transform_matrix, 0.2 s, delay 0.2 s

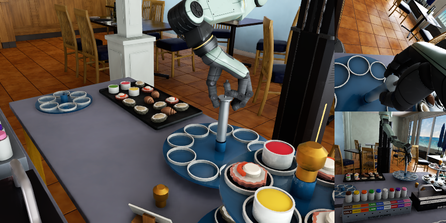R 529 382 203, 1 1 -100, -94 34 0, 32, tips 20 30 149, 31 81 150, 8 81 150, -13 48 80. Base. Camera 903 1035 517, -27 -86 -43, -96 29 1
matrix: -0.338 -0.941 0.006 0.529 -0.941 0.338 0.006 0.382 -0.007 -0.004 -1.000 0.203; gripper: 0.032; thumb: 0.020 0.030 0.149; index: 0.031 0.081 0.150; middle: 0.008 0.081 0.150; ring: -0.013 0.048 0.080
base: 0.000 0.000 0.000

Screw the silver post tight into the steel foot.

matrix: -0.405 -0.914 0.003 0.529 -0.914 0.405 -0.001 0.383 -0.001 -0.003 -1.000 0.202; gripper: 0.028; thumb: 0.019 0.029 0.148; index: 0.031 0.077 0.150; middle: 0.008 0.076 0.150
